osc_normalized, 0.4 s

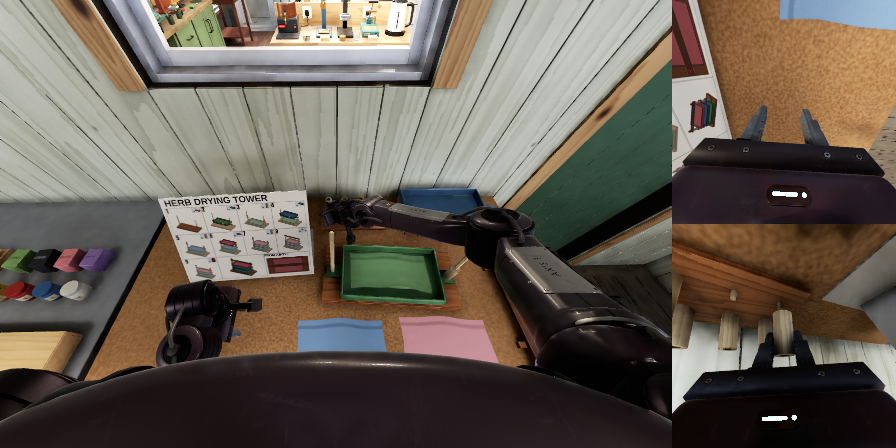R 654 30 72, 59 37 -72, -53 85 0, 26. L 257 251 132, 6 0 -100, -100 0 -6, 48. Base. Head 0 54. Camera 127 1 743, 58 0 -82, 0 -100 0

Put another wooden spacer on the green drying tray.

[-0.066, -0.171, 0.300, 0.000, 0.000, 0.000, 0.60, 0.000, 0.000, 0.000, 0.000, 0.000, 0.000, 0.12, 0.000, 0.000, 0.000, 0.000, 0.000]
